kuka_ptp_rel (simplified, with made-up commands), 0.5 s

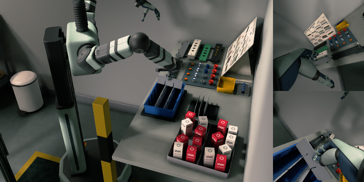R joints 127 28 18 98 -16 -30 -73, 502 -120 126, -8 16 -98, 31 94 13, 0, tips 12 34 104, 15 45 106, 3 43 104, -11 41 102. L joints 170 36 34 117 51 -19 -19, 468 227 345, 0 0 -100, -100 0 0, 81, tips 13 10 103, 18 -89 104, 3 -89 105, -11 -90 102. Torso joints 762. Base. Camera 114 -1518 1076, 11 80 -58, 99 -16 -3

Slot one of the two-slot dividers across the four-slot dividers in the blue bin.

R: PTP_REL {A1 -0.94, A2 -0.47, A3 -0.61, A4 0.32, A5 -0.19, A6 2.11, A7 -1.55}
R: GRIP(0.1)
R: SET_thumb({thumb_x -1.2, thumb_y -0.2, thumb_z -0.3})
R: SET_index({index_x 0.0, index_y -1.0, index_z -0.3})
L: PTP_REL {A1 0.08, A2 0.05, A3 0.00, A4 0.08, A5 0.03, A6 0.00, A7 0.02}
